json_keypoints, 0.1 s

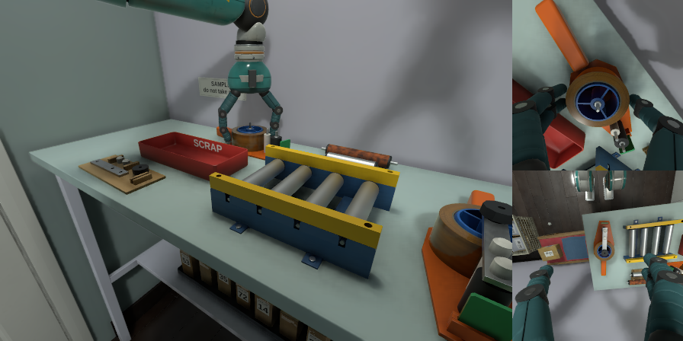R 408 -33 268, 0 0 -100, 0 100 0, 126, tips 0 -75 146, 12 74 147, -12 74 147. L 580 392 35, 0 0 -100, 73 -68 0, 88, tips 0 53 145, 12 -52 146, -12 -52 146. Base. Camera 165 56 190, 72 55 -42, 61 -79 0
{"right": {"points": [408.2, -32.7, 388.4, 407.7, -106.1, 268.6, 407.7, 40.0, 268.1], "thumb": [0.0, -74.9, 145.6], "index": [11.5, 73.6, 146.7], "middle": [-11.5, 73.6, 146.7]}, "left": {"points": [580.3, 391.3, 155.3, 620.1, 354.9, 35.2, 540.9, 428.2, 35.3], "thumb": [0.0, 53.2, 144.9], "index": [11.5, -51.7, 146.4], "middle": [-11.5, -51.8, 146.3]}, "base": [0.0, 0.0, 0.000]}

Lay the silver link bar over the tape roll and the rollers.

{"right": {"points": [408.2, -32.7, 388.1, 407.7, -106.1, 268.3, 407.7, 40.0, 267.8]}, "left": {"points": [580.0, 391.7, 170.7, 620.0, 355.1, 50.6, 540.4, 428.8, 50.7], "thumb": [0.0, 54.1, 144.8], "index": [11.5, -52.4, 146.3], "middle": [-11.5, -52.5, 146.2]}, "base": [-0.1, 0.2, 0.000]}
